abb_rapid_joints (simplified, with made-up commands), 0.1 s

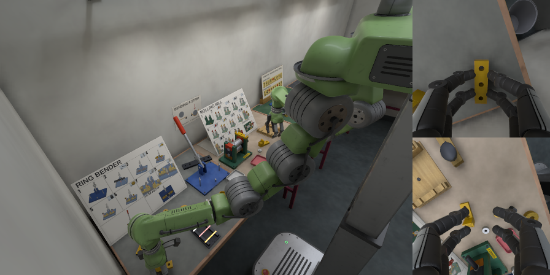R joints 15 -19 45 83 54 -141 -111, 422 -287 111, 0 0 -100, -87 49 0, 39, tips 18 -27 146, 18 27 146, -18 28 147, -18 -27 146. L joints 58 15 25 50 145 110 59, 338 612 35, 0 0 -100, -89 47 0, 16, tips 18 16 146, 18 -16 145, -18 -16 145, -18 16 145. Torso joints 824. Base. Camera -61 698 841, 61 -55 -58, -71 -71 -7
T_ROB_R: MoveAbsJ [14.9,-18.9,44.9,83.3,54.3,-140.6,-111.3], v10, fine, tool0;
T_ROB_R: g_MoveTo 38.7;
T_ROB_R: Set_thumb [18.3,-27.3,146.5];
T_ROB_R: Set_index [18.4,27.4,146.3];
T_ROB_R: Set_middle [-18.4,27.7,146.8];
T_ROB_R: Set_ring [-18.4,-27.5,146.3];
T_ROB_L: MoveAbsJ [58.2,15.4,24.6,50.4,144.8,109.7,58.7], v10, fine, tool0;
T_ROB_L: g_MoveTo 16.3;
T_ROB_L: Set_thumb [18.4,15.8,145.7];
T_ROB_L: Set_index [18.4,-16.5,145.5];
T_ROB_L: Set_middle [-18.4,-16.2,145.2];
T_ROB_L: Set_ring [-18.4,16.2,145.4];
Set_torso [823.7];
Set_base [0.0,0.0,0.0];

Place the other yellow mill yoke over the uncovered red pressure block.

T_ROB_R: MoveAbsJ [15.0,-18.9,44.9,83.3,54.3,-140.6,-111.5], v10, fine, tool0;
T_ROB_R: g_MoveTo 38.4;
T_ROB_R: Set_thumb [18.2,-27.6,146.4];
T_ROB_R: Set_index [18.4,27.5,146.3];
T_ROB_R: Set_middle [-18.4,27.4,146.8];
T_ROB_R: Set_ring [-18.4,-27.8,146.2];
T_ROB_L: MoveAbsJ [55.1,7.3,32.7,57.1,139.4,119.7,53.5], v400, fine, tool0;
T_ROB_L: g_MoveTo 1.3;
T_ROB_L: Set_thumb [18.4,-4.7,136.2];
T_ROB_L: Set_index [18.4,12.7,131.0];
T_ROB_L: Set_middle [-18.4,12.8,130.9];
T_ROB_L: Set_ring [-18.4,-12.6,131.0];
Set_base [0.1,0.0,0.0];
